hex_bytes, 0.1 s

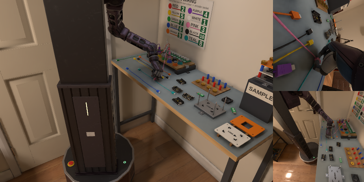R 125 640 1166, -31 90 -30, 69 0 -72, 0, tips 15 28 90, 16 46 92, 5 37 53, -8 34 48, -18 34 44. Base. Camera 1446, 0 53 85, 100 -1 0

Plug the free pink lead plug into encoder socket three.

7E88137B07D68357B5FFF800800800800800800800800800800800800800800800800800800
